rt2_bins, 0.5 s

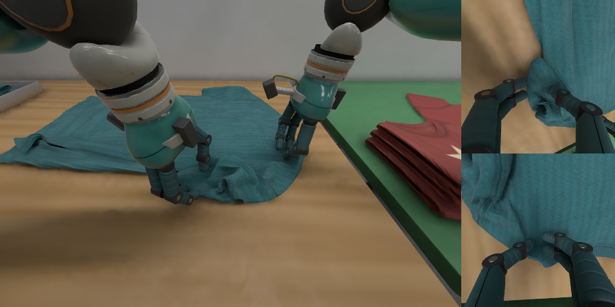R 454 -117 26, 1 13 -99, 100 -3 0, 12, tips 0 -15 145, 12 14 146, -12 14 146. L 371 60 34, 18 -15 -97, 88 -41 22, 33, tips 0 25 146, 12 -24 146, -12 -24 147. Base. Head 0 42. Camera 192 0 250, 74 0 -67, 0 -100 0

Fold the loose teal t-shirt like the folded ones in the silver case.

0 128 128 125 128 128 128 230 128 128 128 128 128 128 128 128 128 128 128 123 128 128 128 188 128 128 128 128 128 128 128 128 128 128 128 128 128 128
